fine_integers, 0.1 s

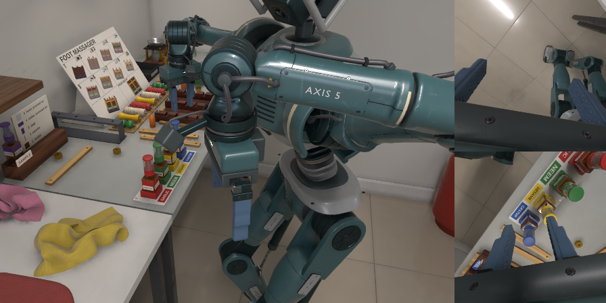R 281 -229 238, 1 0 -100, 92 39 1, 43. L 305 396 373, 0 0 -100, 0 -100 0, 110. Base. Camera 423 839 753, -21 -82 -53, -97 25 1
28060,-22910,23799,17245,26180,34,4253,30452,39647,37292,-31409,-14,-11,11000,0,0,0

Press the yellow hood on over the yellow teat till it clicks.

27718,-22774,24009,17275,26211,7,4253,30467,39633,37272,-31409,-14,-12,11000,12,5,2
